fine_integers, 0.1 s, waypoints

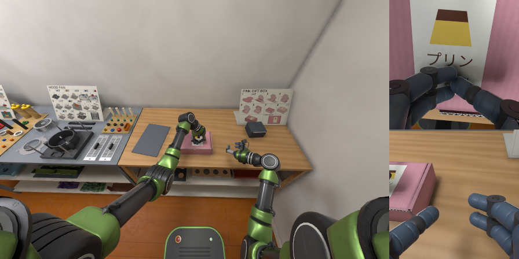R 558 -231 175, 83 17 -53, 20 -98 0, 32, tips 0 -25 145, 12 24 146, -12 24 146. L 653 -25 88, 3 0 -100, -1 -100 0, 0, tips 0 5 141, 12 -6 143, -12 -6 143. Base. Head 0 48. Camera 113 -1 822, 67 0 -74, 0 -100 0
55822,-23051,17534,-26529,-2618,-14739,3179,0,-2517,14488,1151,2358,14636,-1152,2386,14648,65256,-2544,8846,-31381,132,-407,0,0,493,14142,1152,-588,14336,-1152,-584,14342,0,0,0,8,8374

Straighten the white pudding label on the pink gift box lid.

55864,-23096,17469,-26643,-2744,-14690,3253,0,-2548,14544,1152,2390,14644,-1152,2396,14643,67774,-2928,8630,-31386,132,-408,1534,0,1707,14599,1151,-1636,14758,-1151,-1603,14766,-42,-43,1,27,8379
